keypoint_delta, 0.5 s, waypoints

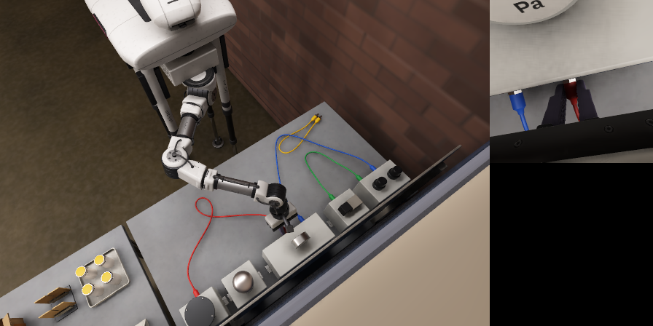R 106 1121 282, 20 94 -29, -83 0 -56, 17. Base. Camera 1177, -4 89 46, 100 5 0

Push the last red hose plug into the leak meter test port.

R500500501511500508486500491 B500500500
